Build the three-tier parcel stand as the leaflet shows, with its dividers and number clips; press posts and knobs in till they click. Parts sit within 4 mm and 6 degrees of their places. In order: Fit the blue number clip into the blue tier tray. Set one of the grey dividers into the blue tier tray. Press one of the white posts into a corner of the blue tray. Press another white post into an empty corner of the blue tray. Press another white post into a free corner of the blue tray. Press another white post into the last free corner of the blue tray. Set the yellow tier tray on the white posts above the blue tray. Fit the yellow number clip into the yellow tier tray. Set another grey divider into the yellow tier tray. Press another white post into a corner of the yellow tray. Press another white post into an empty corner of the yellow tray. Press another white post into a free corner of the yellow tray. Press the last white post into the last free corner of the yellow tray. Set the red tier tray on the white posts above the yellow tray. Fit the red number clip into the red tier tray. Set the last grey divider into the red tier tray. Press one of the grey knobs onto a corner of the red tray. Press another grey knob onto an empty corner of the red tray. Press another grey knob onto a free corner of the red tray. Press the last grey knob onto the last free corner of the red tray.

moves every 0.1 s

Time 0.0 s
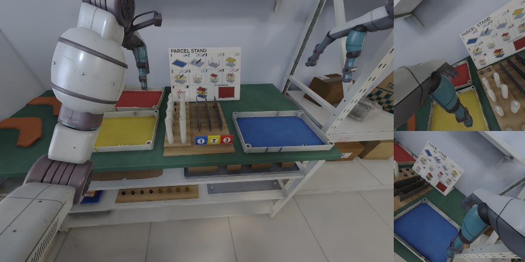C542 R609545380500600500478500598119t521486652i530630654m506630655e668517257 L451558392500600500521500402119t521513652i530370654m506370654e414588304 E487542

hold
E508500
E528500
E559500
E593500
E624500
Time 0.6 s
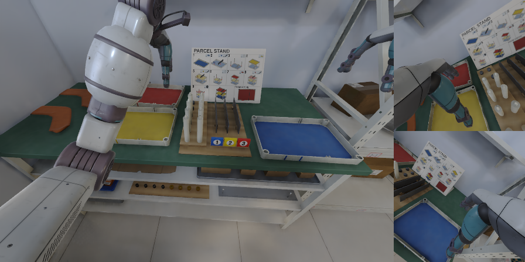C542 R634545359500600500496500600119t521486652i530630654m506630655e670517227 L480558398500600500504500400119t521513652i530370654m506370654e428588318 E497542

E647500
E660500
E663500
E655500
E637500
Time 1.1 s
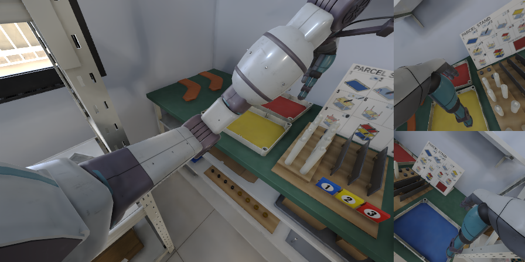C542 R684545227500600500567500574119t521486652i530630654m506630655e617517108 L603558363500600500432500426119t521513652i530370654m506370654e509588342 E542542

E609500
E575500
hold
hold
hold
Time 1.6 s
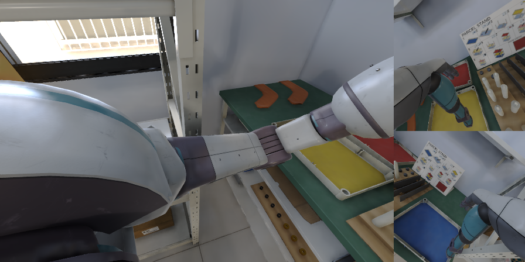C542 R668545155500600500591500542119t521486652i530630654m506630655e560517071 L646558312500600500409500458119t521513652i530370654m506370654e552588329 E565542

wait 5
Li501500500
Li502500500m502500500
Li503500500m503500500
hold
hold
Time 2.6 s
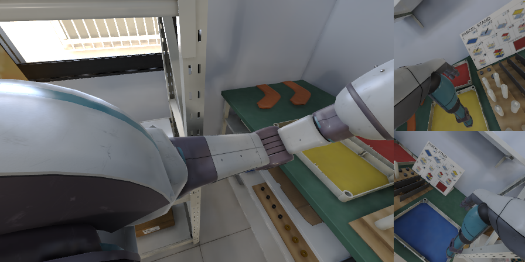C542 R668545153500600500591500541119t521486652i530630654m506630655e559517071 L647558311500600500409500459119t521514652i533371654m509370654e553588329 E565542

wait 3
R500497500 L500497500
R500491500e499491500 L500490500e501493495
R499482500e498481500 L499481500e501485493
R499473499500500499500e497472500 L499472500500500499500e501478491
R499470499e496467500 L499469500e502475491
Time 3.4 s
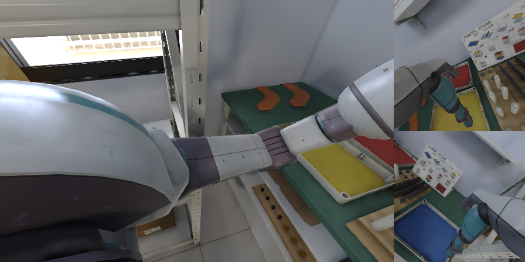C542 R669544154500600500591500541119t521486652i530630654m506630655e559516071 L647556311500600500409500459119t521514652i533371654m509370654e554588327 E565542

R500469500e496465501 L500469499e503474490
R500475500e497469501 L500475500e501477492
R500479500e497473500 L500480500e499480493
R500480500e497473500 L501481500e498480493
R500480500e497471500 L501481499e498480491
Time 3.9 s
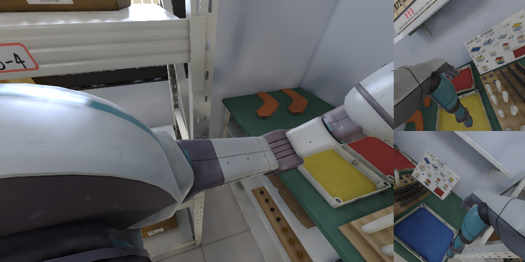C542 R671543155500600500591500541119t521486652i530630654m506630655e561512073 L650555312500600500409500459119t521514652i533371654m509370654e558588324 E565542

R500486500e498472500 L500487500e495484490
R501496500500500501500 L500496501500500501500e496493490
L500503501e498501493
hold
hold
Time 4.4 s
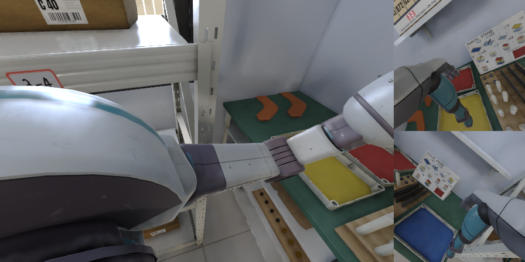C542 R674547156499600500591501541119t521486652i530630654m506630655e562511074 L653560314499600500409499459119t521514652i533371654m509370654e559592321 E565542

hold
Li501500500
R496501501t500502501i500498501m500497500 L500503500t500498501i501505501m500503500
R489505503t500506501i500494501m500494500 L501512500t500494501i500509501m500506500e492504511
R481509505t500509501i500491501m500491500 L501521500t500491501i500511500m500509500e486506518
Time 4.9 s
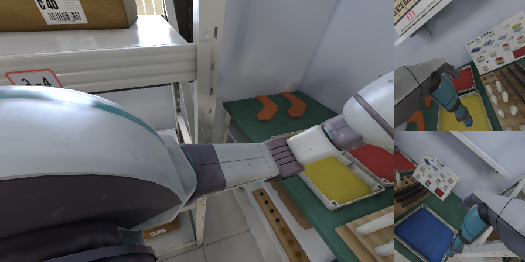C542 R672548157500600500591500541117t521489653i530626655m506627654e562514073 L653562313499600500409499459117t521512652i534376655m509373654e558592323 E565542

R476510507t500510501i500490500m500490500 L500523501t500489501i500510500m500510500e484507521
R474510508t500510500i500491500m500489500 L499523500t500489501i500510500m500511500e485507518
R474512508t500510500i500491500m500489500 L499524500i500510500m500511500e485507518
R472513509500500500500t500510500i500490500m500489500e512582505 L500523500i500510500m500511500e485505517
R467517509t500511500i500489500m500490500e507576508 L501523500t500499498i500510500m500510500e485505517
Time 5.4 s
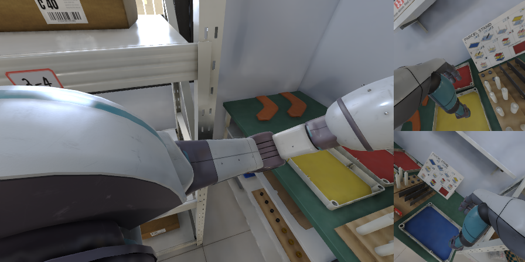C542 R661552160500600501591499541087t522504653i530612655m506612654e565545072 L653572313499600500409500459086t522497655i534392655m509389654e550595332 E565542

R461519508t500511500i500489500m500490500 L501522501t500495499i500510500m500510500e486503516
R456518509t500510500i500490500m500489500 L499517501t500492499i500511500m500511500e489502513
R511492499500500500500t500509500i500490500m500489500 L498499501t500490500i500511500m500511500
Rt500509500i500489500m500489500 Lt500490500i500511500m501511500
R524486493t500509500i500489500m500490500 Lt500489500i500505500m501511500
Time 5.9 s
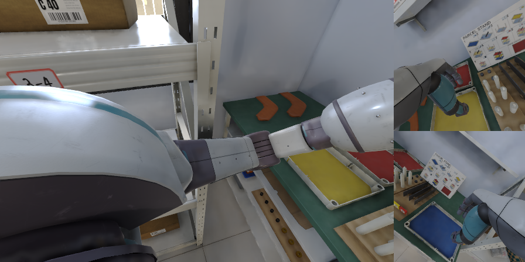C542 R654556162501600501591498541054t522520653i530594655m506594655e565553073 L653576313499600500409499459060t522488653i534409655m509406654e549596334 E565542

Rt500509500i500494500m500490500 Lt500489500i500504500m500505500
Rt500510500i500494500m500495500 Lt500489500m500504500
Rt500503499i500495499 Lt500499500i500501500m500501500
Rt501518495i500484496m500493498 Lt500489498i499507498m500507498
Rt500501500i500499500m500498500 Lt500499500i500501500m500501500
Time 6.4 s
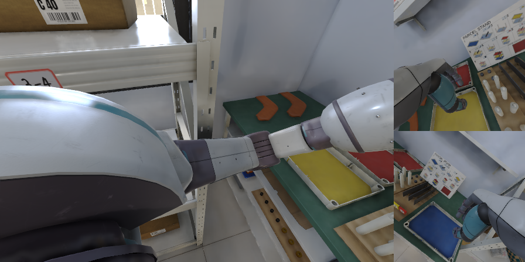C542 R655555162501600501591499541025t522535652i530579653m506582654e565554073 L653576313499600500409499459037t522474653i533416654m509416654e548596334 E565542

Rt500505499i500498499m500498499 Lt500497500i500499500m500499500
Rt499494502i500507502m500502501 Lt500494499i500501500m500501500
Lt502479495i499509498m499509497 B500497500
Lt500500501i500498501m500499501 B500494499
Li501495501 B500491498
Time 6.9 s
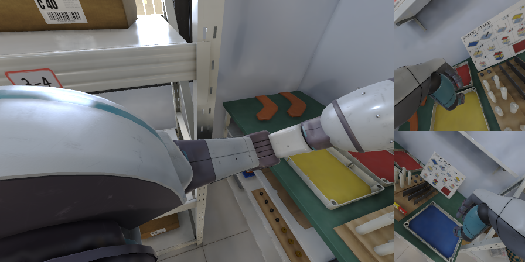C543 R655555162501600501591499541027t521534653i530582655m506582654e565554072 L653576313500600500409499459018t523459651i533421654m509421653e549596333 E565542

Lm500494502 B499488497
B499485497
B499482497
B499480496
B499477496
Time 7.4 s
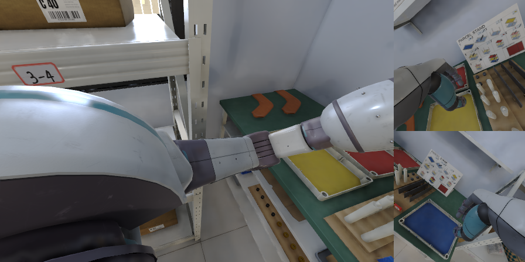C542 R655555162501600501591499541028t521534653i530582655m506582655e565554073 L653576313500600500409499459034t522469654i534415655m509415655e549596334 E565542

B499474495
B499471495
B499469494
B498467494
B498466494
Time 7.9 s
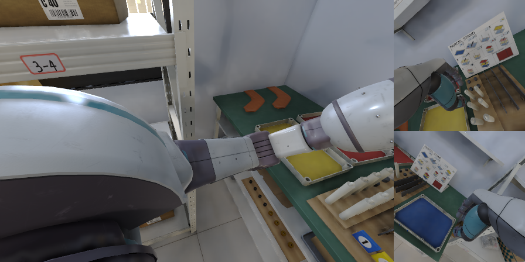C542 R655555162501600501591499541028t521534653i530582655m506582655e565554073 L653576313499600500409499459034t522469654i534415655m509415655e549596334 E565542

B498464494
B498462493
B498460493
B498459492
B498458492
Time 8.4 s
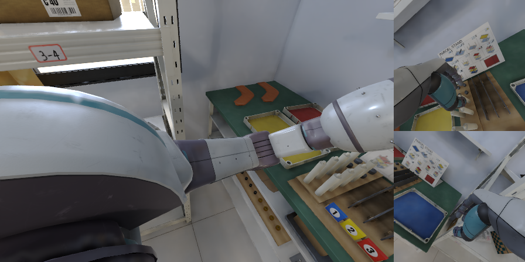C542 R655555162501600501591499541028t521534653i530582655m506582655e565554070 L653576313499600500409499459034t522469654i534415655m509415655e550596331 E565542

B498458492
B498457493
B498457492
B498457492
B498457492
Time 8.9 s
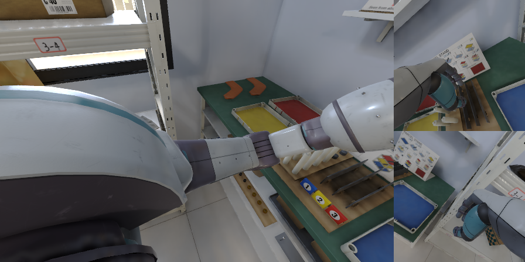C542 R655555162501600501591499541028t521534653i530582655m506582655e565554073 L653576313499600500409499459034t522469654i534415655m509415655e549596334 E565542

B498457492
B498458492
B498459492
B498460493
B498461493
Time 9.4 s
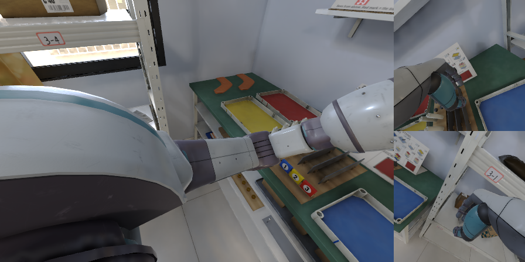C542 R655555162501600501591499541028t521534653i530582655m506582655e565554073 L653576313499600500409499459034t522469654i534415655m509415655e549596334 E565542

B498462493
B498464493
B498466494
B499468495
B499470495
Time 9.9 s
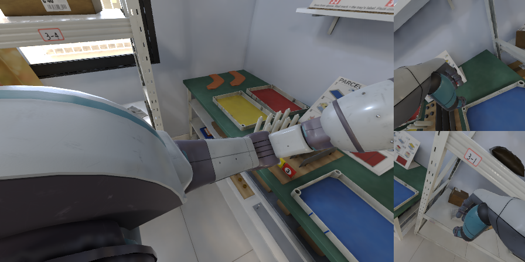C542 R655555162501600501591499541028t521534653i530582655m506582655e565554073 L653576313499600500409499459034t522469654i534415655m509415655e549596334 E565542

B499472495
B499475495
B499478496
B499481496
B499483497
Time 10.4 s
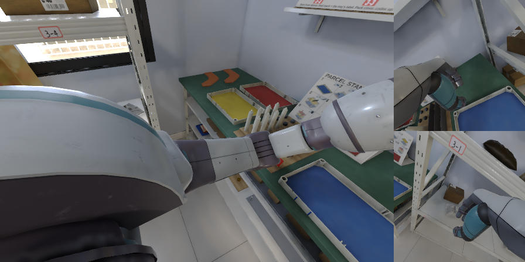C542 R655555162501600501591499541028t521534653i530582655m506582655e565554073 L653576313499600500409499459034t522469654i534415655m509415655e549596334 E565542

B499486497
B499489498
B500492499
B500495499
hold
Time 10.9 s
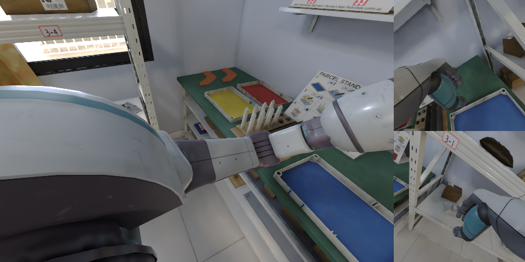C542 R655555162501600501591499541028t521534653i530582655m506582655e565554073 L653576313499600500409499459034t522469654i534415655m509415655e549596334 E565542

hold
hold
hold
hold
E499500
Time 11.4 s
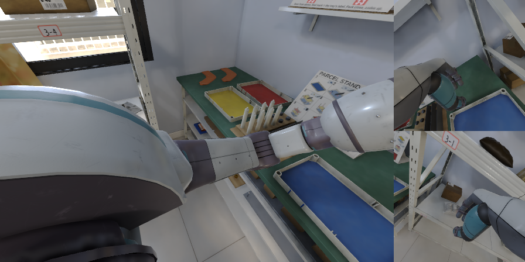C542 R655555162501600501591499541028t521534653i530582655m506582655e565554073 L653576313500600500409499459034t522469654i534415655m509415655e549596334 E565542

E488500
E462500
E427500
E394500
E375500
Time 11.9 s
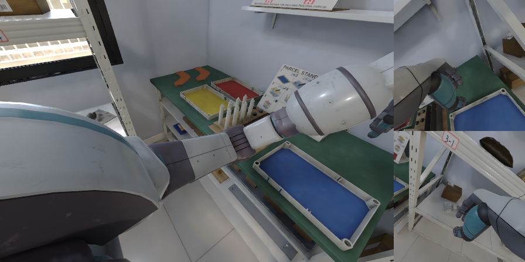C542 R667555198501600501580499560028t521534653i530582655m506582655e598554091 L631576345500600500420499440034t522469654i534415655m509415655e525596342 E552542

E375500
E394500
E428500
hold
hold
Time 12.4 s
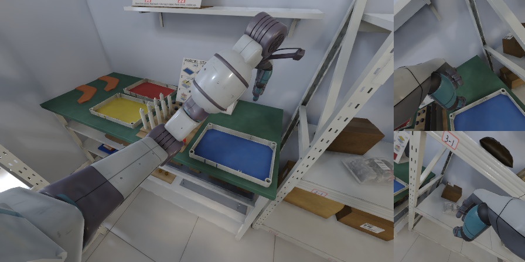C542 R662555283500600501541499591028t521534653i530582655m506582655e653554156 L560576395500600499459499409034t522469654i534415655m509415655e468596341 E524542

hold
hold
hold
hold
L489505500
L478510501
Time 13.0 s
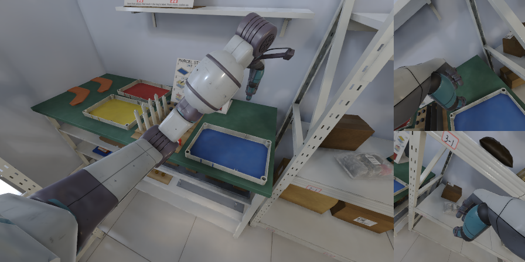C542 R661555286500600501540499592028t521534653i530582655m506582655e654554159 L554577396500600500460500408034t522469654i534415655m509415655e465597341 E523542

L463517502
L455520502
L448523501
L448524501
L448524501
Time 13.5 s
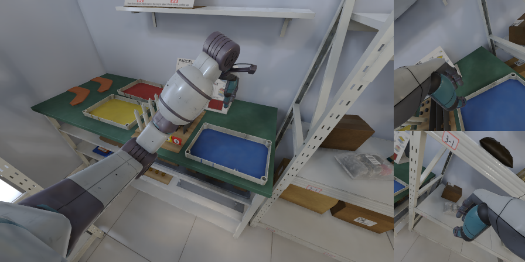C542 R661555286500600502539499592028t521534653i530582655m506582655e654554159 L531588397500600500460500408034t522469654i534415655m509415655e446607336 E523542

L448524502
L448523502
L447524502
L447524502e450512480
L447524501
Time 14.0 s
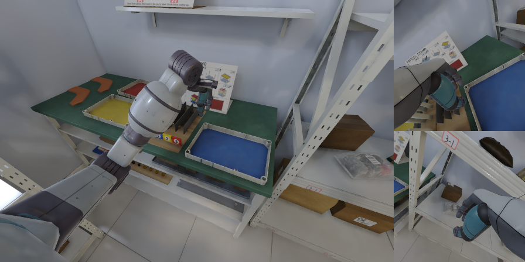C542 R661555286500600502539499592028t521534653i530582655m506582655e654554159 L505600398500600500460500408034t522469654i534415655m509415655e422616327 E523542

L448524501
L448524501500500500500
L448524502
L448524502
L448524502
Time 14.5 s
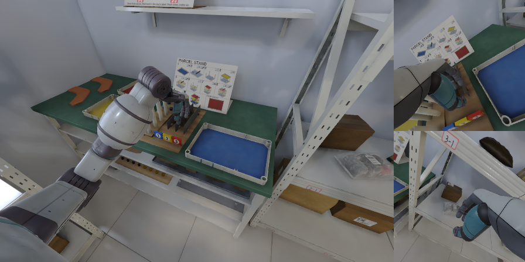C542 R661555286500600502539499592028t521534653i530582655m506582655e654554159 L479612399500600500460500408034t522469654i534415655m509415655e399620314 E523542

L448524502
L449523502
L451523501
L457520501
L464517501
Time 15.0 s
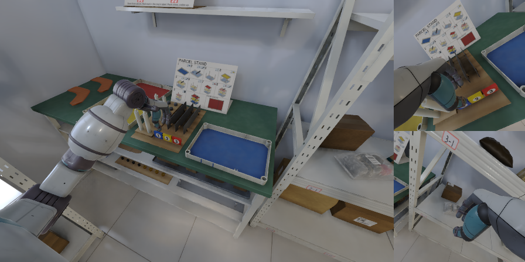C542 R661555286500600502539499592028t521534653i530582655m506582655e654554159 L455622399500600500460500408034t522469654i534415655m509415655e380620300 E523542

L475511501
L483507500
L492503500
L497502500
hold
hold
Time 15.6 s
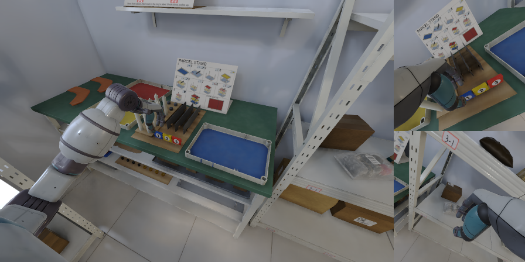C542 R661555286500600501540499592028t521534653i530582655m506582655e654554159 L449625400500600500460500408034t522469654i534415655m509415655e376620295 E523542

hold
L501506501t500496500i500502500m500502500
L501513501501500501500t500493500i500505500m500506500
L501522500
L500524500t500494500i500505500m500506500
L500521500t500495500i500505500m500506500
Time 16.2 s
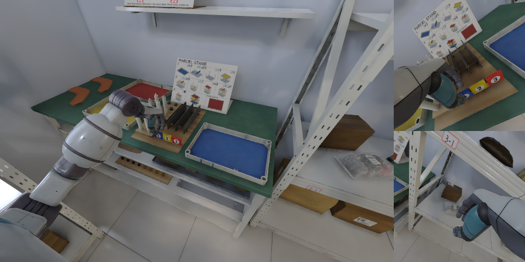C542 R661555286500600501539499592028t521534653i530582655m506582655e654554159 L449631400499600500460500408023t522463654i534419655m509421655e376622292 E523542

L500514500t500495500i500505500m500506500
Lt499495500i500505500m500506500
L500502500t499495500i500505500m500506500
Lt500499500i500505500m500506500
Lt500500499i500505500m500501499
